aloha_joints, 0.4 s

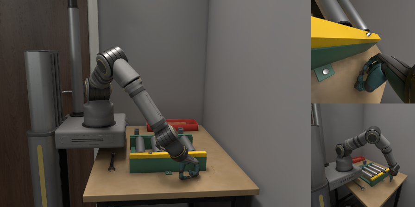R joints 74 55 28 101 37 24 -111, 413 -262 -2, 0 0 -100, 94 33 0, 9, tips 14 23 91, 15 55 92, 6 36 62. Torso joints 579. Base. Camera 203 -1097 465, 10 97 -21, 100 -10 1
[1.286, 0.959, 0.483, 1.758, 0.640, 0.411, -1.941, 0.12, 0.014, 0.023, 0.091, 0.015, 0.055, 0.092, 0.006, 0.036, 0.062, 0.579, 0.000, 0.000, 0.000]

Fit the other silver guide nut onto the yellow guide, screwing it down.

[1.285, 0.959, 0.483, 1.758, 0.640, 0.411, -1.942, 0.03, 0.015, 0.026, 0.091, 0.016, 0.047, 0.092, 0.006, 0.036, 0.062, 0.579, 0.000, 0.000, 0.000]
